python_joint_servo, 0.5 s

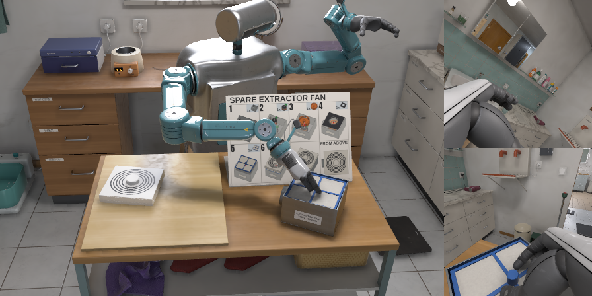R joints 98 28 -84 84 54 -53 97, 689 -43 986, 18 60 -78, 96 -29 0, 18, tips 15 24 124, 15 70 125, 7 44 72. L joints 36 78 45 141 63 -92 128, 404 389 1309, 91 -40 -11, -41 -91 -5, 96, tips 15 12 123, 21 -106 124, 4 -106 125. Torso joints 223. Base. Camera 1605 -817 1818, -76 39 -52, 45 89 1
right.servo_j([1.718, 0.485, -1.462, 1.473, 0.938, -0.920, 1.692])
right.gripper.move(0.018)
right.move_thumb(0.015, 0.024, 0.124)
right.move_index(0.015, 0.070, 0.125)
right.move_middle(0.007, 0.044, 0.072)
left.servo_j([0.626, 1.365, 0.784, 2.463, 1.095, -1.602, 2.228])
left.gripper.move(0.096)
left.move_thumb(0.015, 0.012, 0.123)
left.move_index(0.021, -0.106, 0.124)
left.move_middle(0.004, -0.106, 0.125)
torso.move(0.223)
base.move(0.000, 0.000, 0.000)

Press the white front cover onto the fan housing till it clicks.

right.servo_j([1.748, 0.496, -1.442, 1.482, 0.978, -0.951, 1.666])
right.gripper.move(0.037)
right.move_thumb(0.015, 0.009, 0.124)
right.move_index(0.015, 0.085, 0.125)
right.move_middle(0.007, 0.044, 0.074)
